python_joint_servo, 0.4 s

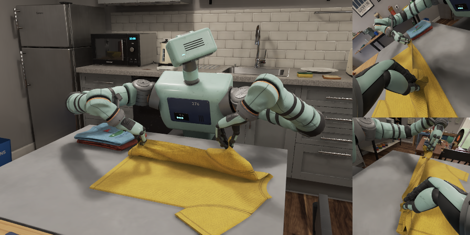R joints 98 58 -55 95 157 -97 22, 491 -68 869, -57 0 -82, 17 98 -11, 0, tips 11 29 105, 18 39 105, 3 41 106. L joints 80 73 -25 95 159 -118 10, 529 239 911, -20 0 -98, -15 99 3, 0, tips 13 -30 105, 18 -42 106, 5 -43 106. Torso joints 69. Base. Camera 1370 388 1242, -90 -34 -28, -35 94 0
right.servo_j([1.702, 1.012, -0.967, 1.665, 2.743, -1.689, 0.385])
right.gripper.move(0.000)
right.move_thumb(0.011, 0.029, 0.105)
right.move_index(0.018, 0.039, 0.105)
right.move_middle(0.003, 0.041, 0.106)
left.servo_j([1.404, 1.281, -0.438, 1.663, 2.771, -2.065, 0.179])
left.gripper.move(0.000)
left.move_thumb(0.013, -0.030, 0.105)
left.move_index(0.018, -0.042, 0.106)
left.move_middle(0.005, -0.043, 0.106)
torso.move(0.069)
base.move(0.000, 0.000, 0.000)

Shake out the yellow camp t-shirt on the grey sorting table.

right.servo_j([1.691, 1.051, -0.954, 1.764, 2.693, -1.637, 0.416])
right.move_thumb(0.018, 0.069, 0.082)
right.move_index(0.014, 0.016, 0.090)
right.move_middle(0.005, 0.026, 0.097)
left.servo_j([1.329, 1.372, -0.361, 1.807, 2.772, -1.978, 0.197])
left.move_thumb(0.019, -0.069, 0.083)
left.move_index(0.014, -0.017, 0.090)
left.move_middle(0.004, -0.030, 0.098)
